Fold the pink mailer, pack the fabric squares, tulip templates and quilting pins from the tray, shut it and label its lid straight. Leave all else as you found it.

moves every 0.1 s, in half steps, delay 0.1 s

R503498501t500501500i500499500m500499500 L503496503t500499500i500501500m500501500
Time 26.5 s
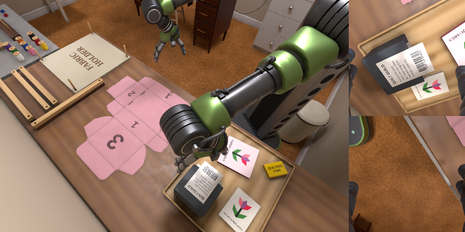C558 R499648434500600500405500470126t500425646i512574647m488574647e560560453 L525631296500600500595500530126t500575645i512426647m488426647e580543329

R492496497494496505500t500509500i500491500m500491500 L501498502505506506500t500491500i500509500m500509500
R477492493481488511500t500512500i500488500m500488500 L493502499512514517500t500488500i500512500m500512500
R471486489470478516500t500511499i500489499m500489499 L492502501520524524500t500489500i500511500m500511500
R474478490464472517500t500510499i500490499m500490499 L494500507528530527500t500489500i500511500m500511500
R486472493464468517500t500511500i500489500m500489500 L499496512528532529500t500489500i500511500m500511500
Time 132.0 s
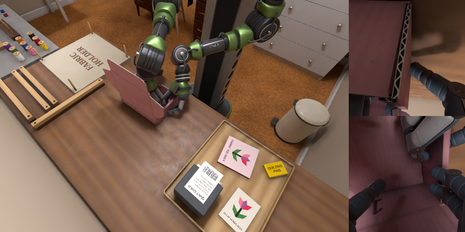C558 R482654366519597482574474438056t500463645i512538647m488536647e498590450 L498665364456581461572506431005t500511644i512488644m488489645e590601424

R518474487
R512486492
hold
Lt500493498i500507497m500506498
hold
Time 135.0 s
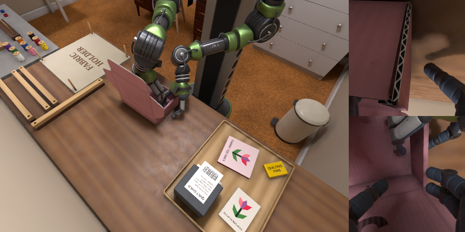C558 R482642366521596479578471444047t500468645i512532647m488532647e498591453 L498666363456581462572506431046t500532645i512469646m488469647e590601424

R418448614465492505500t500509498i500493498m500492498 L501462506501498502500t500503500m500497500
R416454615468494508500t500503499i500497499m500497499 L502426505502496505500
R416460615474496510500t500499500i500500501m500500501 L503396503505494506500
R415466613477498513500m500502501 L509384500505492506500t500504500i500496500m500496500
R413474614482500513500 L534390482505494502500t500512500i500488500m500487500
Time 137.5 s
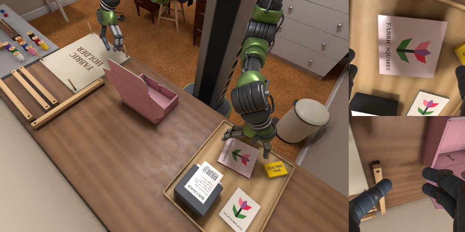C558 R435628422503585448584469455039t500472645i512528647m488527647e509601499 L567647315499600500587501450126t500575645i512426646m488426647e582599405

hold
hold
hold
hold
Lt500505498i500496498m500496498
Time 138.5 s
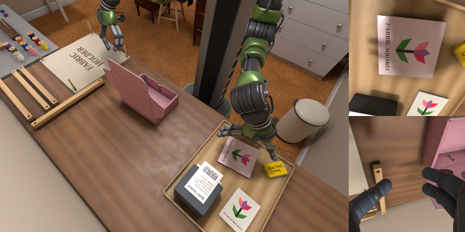C558 R435628423503585448584469455039t500472645i512528647m488527647e509601499 L567647315500600500587500450126t500599631i512403633m488403633e581599404

hold
Lm500498499
L501500502t500495503i500505503m500505503
L501510502t500487509i500513508m500513508
L500522500t500487509i500513508
L502532499t500488509i500511508m500512508
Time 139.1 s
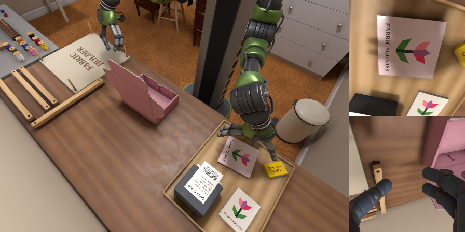C558 R435628423503585448584469455039t500472645i512528647m488527647e509601499 L567648315500600500587500450126t500594633i512408635m488407635e581599404

L501536497t500495504i500505504m500506504
L501536497t500495504i500505504m500505504
L501536497t500495503i500505503m500505504
L501536497t500497502i500503502m500501501
L501536497t500493503i500506502m500505502
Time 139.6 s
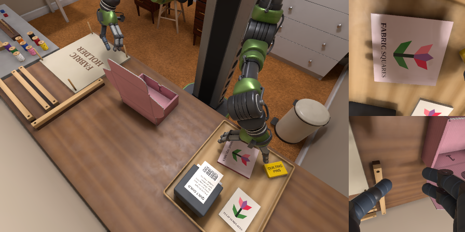C558 R435628423503585448584469455039t500472645i512528647m488527647e509601499 L567655314500600500587500450126t500583641i512418642m488417642e581599404

L501538497t500499501i500501500m500503501
L502542499m500502501
L500548500
L501552502
L501540502
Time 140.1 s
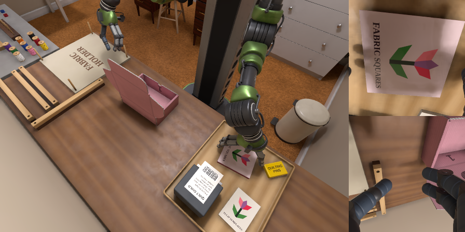C558 R435628423503585448584469455039t500472645i512528647m488527647e509601499 L567664313500600500587500450126t500582642i512420643m488419643e581599403

L501524502
hold
Lt500492503i500503502m500504502
Lt500484504i500510504m500511504
Lt500486503i500511504m500511504
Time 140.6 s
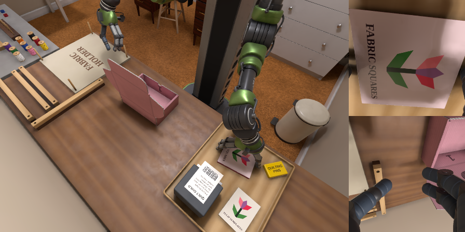C558 R435628423503585448584469455039t500472645i512528647m488527647e509601499 L567668313500600500587500450126t500578644i512421644m488421644e581599402

Lt500494501i500510502m500509502
Lt500502500i500507501m500503501
Lt500495502i500503502m500504502
Lt500490503i500504503m500506503
Lt500486503i500507503m500508503
L502500504t500488503m500509503
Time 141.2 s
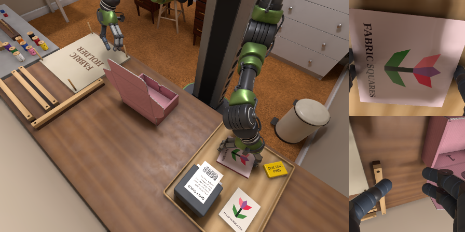C558 R435628423503585448584469455039t500472645i512528647m488527647e509601499 L567668313500600500587500450124t500569646i512428647m488428646e581599402

L502486504t500490502i500509502
L502468504
L501442502
L501426502
L501438502
hold
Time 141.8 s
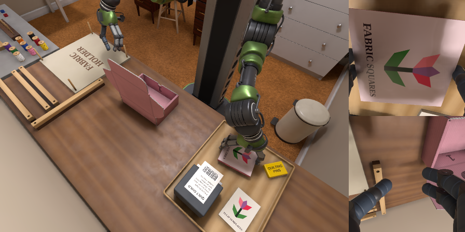C558 R435628423503585448584469455039t500472645i512528647m488527647e509601499 L568661313500600500587500450122t500568646i512429646m488429647e581599403

hold
hold
hold
L499456503
L493418508
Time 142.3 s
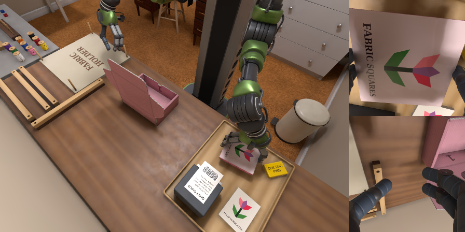C558 R435628423503585448584469455039t500472645i512528647m488527647e509601499 L568657313500600500587500450122t500568646i512429646m488429647e581599403

L473404523500502500500
L447422544500504500500
L422454566500508500500
L404476579500510500500
L393490588500510500500
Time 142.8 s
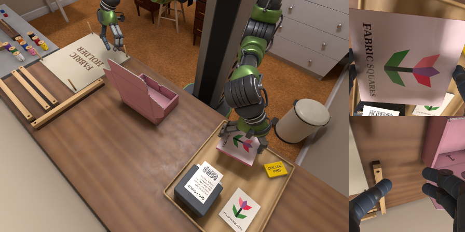C558 R435628423503585448584469455039t500472645i512528647m488527647e509601499 L561643318500600500586500449122t500568646i512429646m488429647e580599406

L388496592501510502500
L387500591501510502500
L387500591501510502500
L387502591501508502500
L385500590501508502500
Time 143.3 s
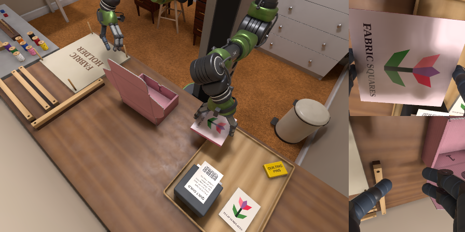C558 R435628423503585448584469455039t500472645i512528647m488527647e509601499 L539642335500600499582499443122t500568646i512429646m488429647e579600412

L385502590
L384502588498504505500
L386502587495504513500
L386502587493504519500
L386502587493504523500
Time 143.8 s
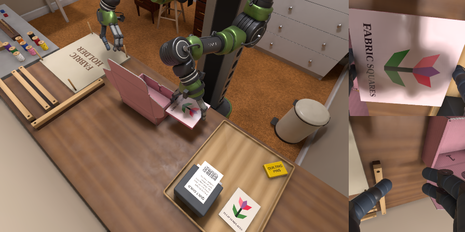C558 R435628423503585448584469455039t500472645i512528647m488527647e509601499 L516643352498600498580500440122t500568646i512429646m488429647e573600413

L386504587495502522500
L385504585496502521500
L385504585500502520500
L384502583501502517500t500490503m500507502
L391502580502502514500
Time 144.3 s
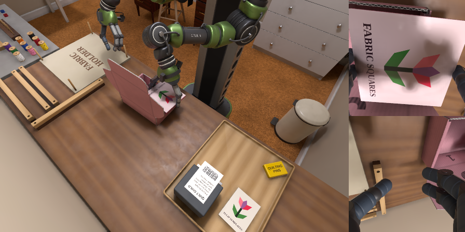C558 R435628423503585448584469455039t500472645i512528647m488527647e509601499 L493644369485599494578508438122t500568645i512429646m488429647e567599415

L422502560
L457500535
hold
hold
L503498501
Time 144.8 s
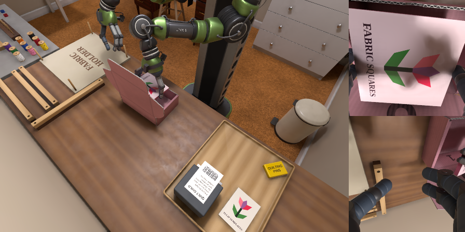C558 R435628423503585448584469455039t500472645i512528647m488527647e509601499 L477644380479598495577513437122t500568646i512429646m488429647e559596416

hold
hold
hold
L504498498
hold
hold
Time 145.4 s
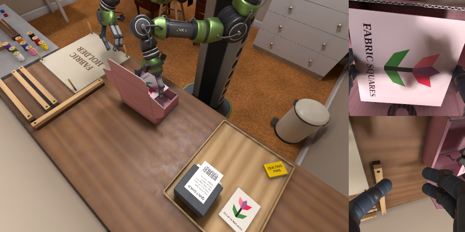C558 R435628423503585448584469455039t500472645i512528647m488527647e509601499 L477644380479598495577514437122t500568646i512429646m488429647e559596416

hold
hold
L499510498502498495500
L496522495504498489500
L495534494505498482500
L492542493506498480500
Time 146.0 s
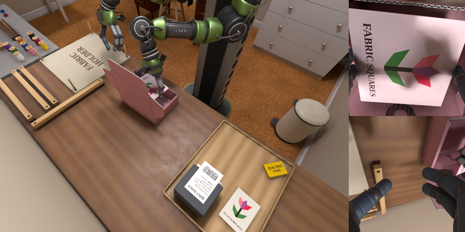C558 R435628423503585448584469455039t500472645i512528647m488527647e509601499 L477646379481598496577513438122t500568646i512429646m488429647e558596415

L495556494505498473500
L493570494506498471500
L497580497504498476500
L499582498
L502570499
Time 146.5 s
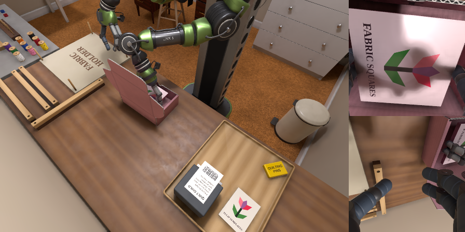C558 R435628423503585448584469455039t500472645i512528647m488527647e509601499 L476658378498600500579502439122t500568646i512429646m488429647e546591412

L502552499t500492502i500506502m500505501
L504530500t500498501i500502501m500502501
Lt500501500i500499500m500499500
Lt500502500i500498500m500498500
Lt500503500i500497500m500497499
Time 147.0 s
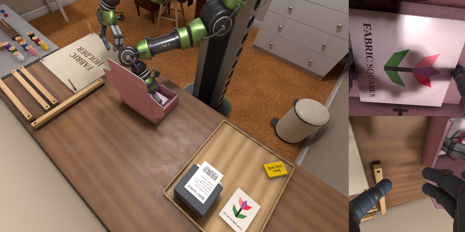C558 R435628423503585448584469455039t500472645i512528647m488527647e509601499 L476668378500600500580500439125t500569646i512428646m488427646e542588411

Lt500504500i500496499m500496499
Lt500510497i500495498m500494497
Lt500510496i500497498m500497498
Lt500506497i500498499m500499499
Lt500501499
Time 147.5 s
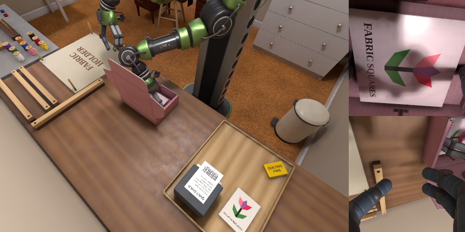C558 R435628423503585448584469455039t500472645i512528647m488527647e509601499 L476668378500600500580500439126t500580643i512422644m488422644e542589411

hold
Lt500499501
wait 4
L500452500
L500406500499502503500
L500368500498512514500
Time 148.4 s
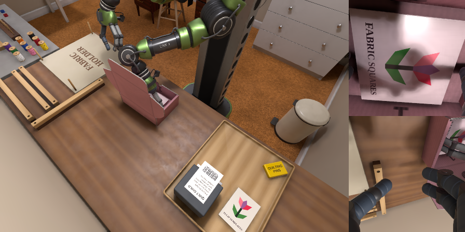C558 R435628423503585448584469455039t500472645i512528647m488527647e509601499 L476665378500600500580500439126t500580643i512421644m488422644e543589411

L512362497494522525500t500493502i500505502m500502501
L540388473494520525500t500485503i500513503m500510503
L574422445t500488502i500512502
L598454421499500507500t500488500i500511501m500510502
L609472411499494503500t500496499m500512500
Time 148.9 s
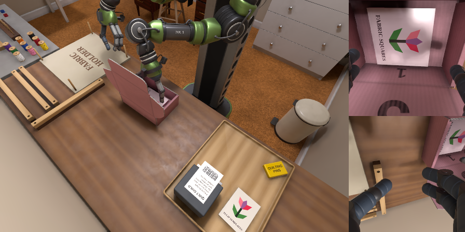C558 R435628423503585448584469455039t500472645i512528647m488527647e509601499 L481643373487599498573508432117t500566646i512433647m488430646e556595413

L609478407500490500500t500496500i500504500m500506500
L607480406498490501500t500497500i500504500m500504500
L603480403497488499500t500498500i500501500
L601482399496488500500t500494501i500503501m500504501
L598486396495488498500t500499500i500501500m500501500
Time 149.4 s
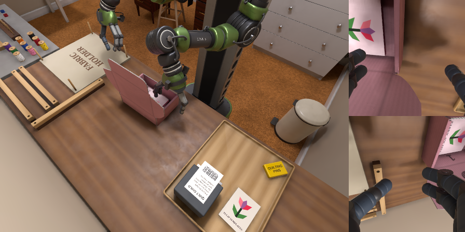C558 R435628423503585448584469455039t500472645i512528647m488527647e509601499 L502639354487599497577508437104t500560646i512439647m488439647e568598411

L594486392495490498500t500496500i500504500m500503500
L590488389496490495500t500500499i500499500m500499500
L588490388496490495500t500502500i500500499m500500499
L584492385498492495500t500503500
L583494383499494494500
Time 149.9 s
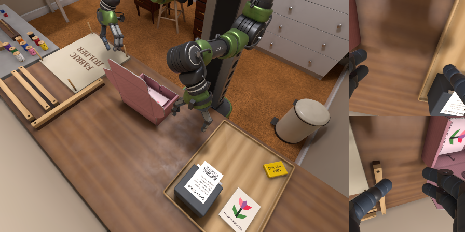C558 R435628423503585448584469455039t500472645i512528647m488527647e509601499 L520637332489599494581506442100t500559646i512441647m488441647e571598407

L580494380500496491500
L577496379500498491500
L572498377502500490500
L568502375504504489500
L563504373505508491500
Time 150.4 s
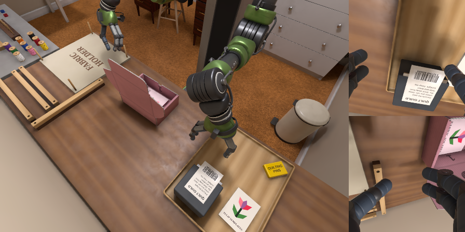C558 R435628423503585448584469455039t500472645i512528647m488527647e509601499 L535636308494600495583502444101t500560646i512441646m488441646e570595395

L560508370507514490500
L551514369506520493500
L542518375504526494500
L529514408500522496500
L516506449499514498500
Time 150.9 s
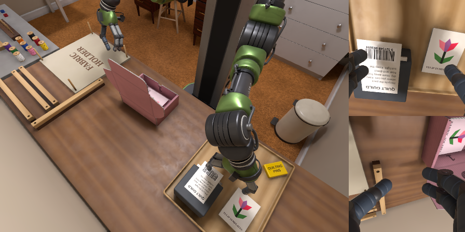C558 R435628423503585448584469455039t500472645i512528647m488527647e509601499 L546639282499600500575501434101t500560646i512441646m488441646e567586375

hold
hold
hold
hold
hold
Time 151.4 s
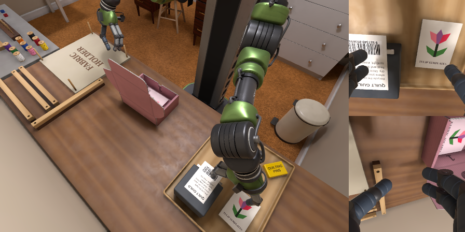C558 R435628423503585448584469455039t500472645i512528647m488527647e509601499 L547640278500600500573500431101t500560646i512441646m488441646e567582371

L499500503
L497500503
hold
hold
hold
hold
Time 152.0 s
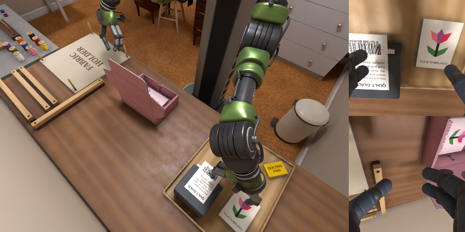C558 R435628423503585448584469455039t500472645i512528647m488527647e509601499 L547640278500600500573500431101t500560646i512441646m488441646e567582371

B500504501
B499516503
B498530505
B497537506
B497533505
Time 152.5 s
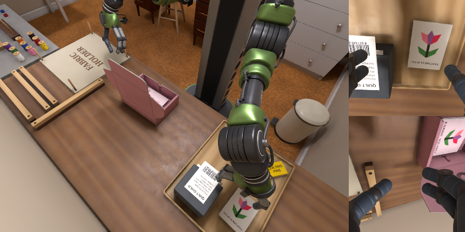C558 R441629418504585448584469456039t500472645i512528647m488527647e514601496 L554639274501600499573499432101t500560646i512441646m488441646e572582367

B498520503
hold
hold
hold
hold
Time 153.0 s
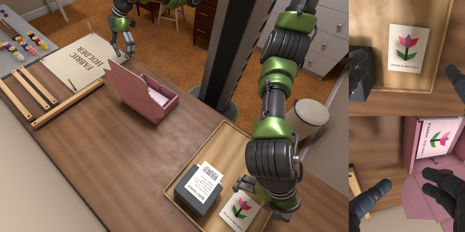C558 R448628412504585448584469456039t500472645i512528647m488527647e521601489 L562640270500600500574500433101t500560646i512441646m488441646e581583362

hold
hold
hold
hold
hold
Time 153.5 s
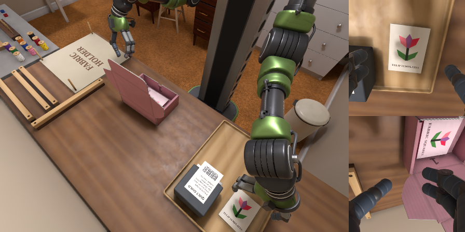C558 R449628411504586448585470456039t500472645i512528647m488527647e521601490 L563640269500600500574500433101t500560646i512441646m488441646e581582362

hold
hold
hold
hold
L498534496497502503500
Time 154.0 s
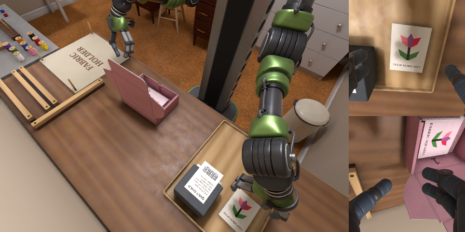C558 R448628412504585448584469456039t500472645i512528647m488527647e521601490 L562640269500600500574500433101t500560646i512441646m488441646e581582362

L494568492495502504500
L491598491494502507500
L490606487493502508500
L491602489
L494592492494502505500
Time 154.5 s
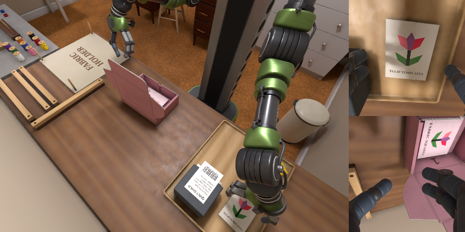C558 R448628412504585448584469456039t500472645i512528647m488527647e521601490 L561655267497600497573501432101t500560646i512441646m488441646e580581360

L496576495
L497564499
L498540501
hold
Li500501501
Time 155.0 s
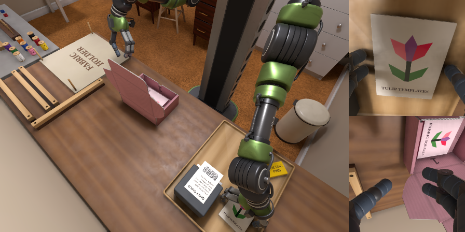C558 R448628412504585448585469456039t500472645i512528647m488527647e521601490 L560667265495600495572501431102t500560646i512440646m488441646e578575353

Lt500492500i500511501m500510500
Lt500488500i500513501m500513500
Lt500487500i500508501m500506500
Lt500494500i500509501m500505500
Lt500499501m500501501
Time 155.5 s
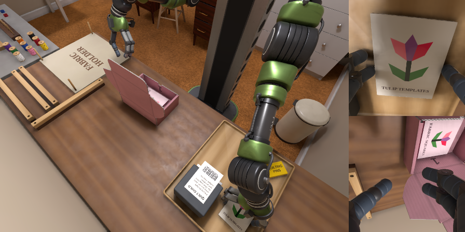C558 R448628412504585448584469456039t500472645i512528647m488527647e521601490 L559668265495600495572501431091t500554645i512442645m488450646e577573352

hold
Li500509502
hold
Lt500499500
Li500508501
Lt500496500i500505501m500502500
Lt500493501i500508502m500505500
Lt500489501i500511502m500508500
Lt500490501
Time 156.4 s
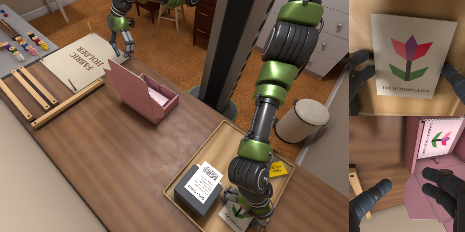C558 R448628412504585448584469456039t500472645i512528647m488527647e521601490 L559667265494600495572501431091t500555645i512443646m488451647e577573352

L502504505t500490501
L503490507i500512501
L505464506
L508432507t500491500i500509501m500510500
L508422507t500490500i500504501m500512500
L504440509
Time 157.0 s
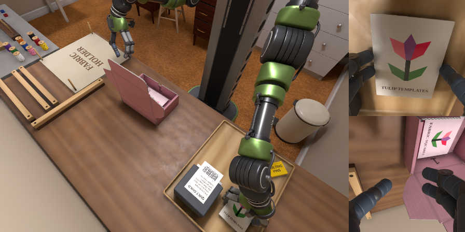C558 R448628412504586448584469456039t500472645i512528647m488527647e521601490 L560664266495600495573501431085t500552646i512450646m488451647e579578357

hold
hold
Lt500492499i500509499m500504499
Lt500504500i500501499m500493500
hold
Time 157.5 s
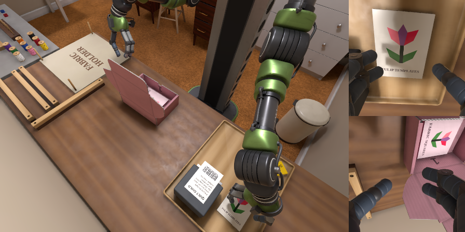C558 R448628412504585448584469456039t500472645i512528647m488527647e521601490 L560657267495600495573500431067t500542645i512455647m488462646e580581360

hold
Lt500502500
L502498504t500505500i500495500m500494500
L505500511502500499500t500513500i500487500m500487500
L507504516t500515500i500485500m500485500
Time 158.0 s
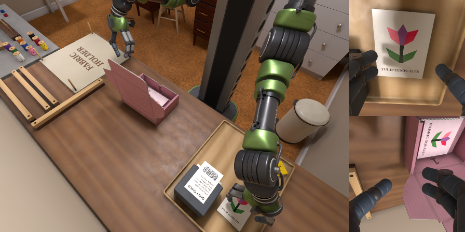C558 R448628412504585448584469456039t500472645i512528647m488527647e521601490 L560657267495600495573500431078t500548646i512453646m488453647e580581360

L510506522503498497500
L512508526503498497500
L512506526505498496500
L512508526
L512508526505500496500
